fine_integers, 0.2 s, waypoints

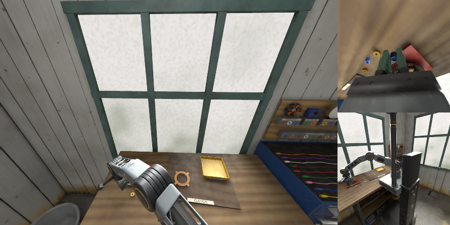R 427 463 64, 1 1 -100, 64 77 1, 17. Base. Camera 31 170 771, 89 3 -46, 4 -100 0
42726,46332,6407,10626,29495,129,1723,0,0,0

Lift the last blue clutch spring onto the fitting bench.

40945,46866,3418,9518,29870,135,1130,-3,0,1
